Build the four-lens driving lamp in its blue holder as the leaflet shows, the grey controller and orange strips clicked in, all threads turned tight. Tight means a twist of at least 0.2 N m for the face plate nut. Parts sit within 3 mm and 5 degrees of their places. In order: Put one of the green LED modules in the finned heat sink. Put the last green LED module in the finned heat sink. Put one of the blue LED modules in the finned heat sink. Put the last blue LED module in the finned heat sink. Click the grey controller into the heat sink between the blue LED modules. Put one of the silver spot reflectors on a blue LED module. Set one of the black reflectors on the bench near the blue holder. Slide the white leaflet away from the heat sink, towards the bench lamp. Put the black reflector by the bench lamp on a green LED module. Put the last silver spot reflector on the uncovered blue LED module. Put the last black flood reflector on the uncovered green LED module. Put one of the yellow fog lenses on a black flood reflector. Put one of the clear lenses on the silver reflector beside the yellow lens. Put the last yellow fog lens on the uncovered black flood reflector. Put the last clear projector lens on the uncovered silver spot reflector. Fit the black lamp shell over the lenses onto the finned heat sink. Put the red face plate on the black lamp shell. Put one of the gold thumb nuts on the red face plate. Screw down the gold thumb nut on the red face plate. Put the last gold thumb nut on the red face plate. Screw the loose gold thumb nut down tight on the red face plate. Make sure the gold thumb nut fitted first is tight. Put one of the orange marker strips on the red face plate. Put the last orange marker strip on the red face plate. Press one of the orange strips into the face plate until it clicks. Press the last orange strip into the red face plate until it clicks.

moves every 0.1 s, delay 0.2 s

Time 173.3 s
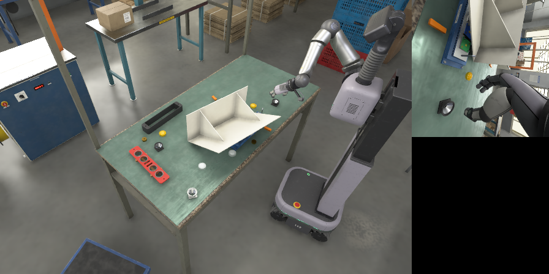C548 R608747556515581556401516502046t513510604i520569605m505569605r492534555e659659578

R499488481509481492500
R499488481508482493500
R499488482508482493500e500495491
R498487482508482492500e500496492
R499487482509482492500e500496492
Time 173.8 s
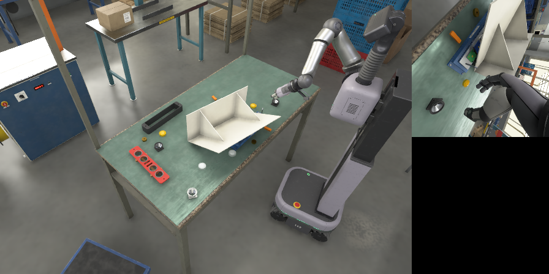C548 R607742548506572569407529478046t513510604i520569605m505569605r492534555e658655572

R499487482509482492500
R499488482509482492500
R499488482508481492500
R499488483508481492500
R499487483508481492500
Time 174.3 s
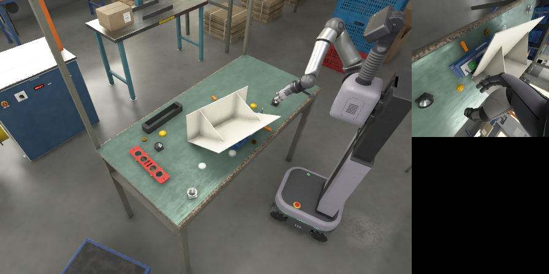C548 R606736541494562578420543459046t513510604i520569605m505569605r492534555e658653568

R499487483509482492500
R498487482509482492500
R499488483509482493500e498499494
R499488483509482493500
R499488483508482492500
